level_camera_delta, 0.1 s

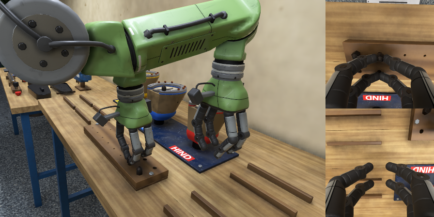R 129 231 434, 1 100 1, -60 0 80, 21, tips 19 -19 146, 18 19 146, -18 19 147, -18 -19 147. L -49 300 497, 9 99 6, -60 1 80, 7, tips 18 12 145, 18 -11 145, -18 -5 143, -18 5 143. Base. Camera 346, 2 33 94, 100 -6 0

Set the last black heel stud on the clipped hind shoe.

R454506508501500498501t500500500i500500500m500500500r500500500 L500476510500494500493t500493498i500511496m500506498r500494498 B500500500
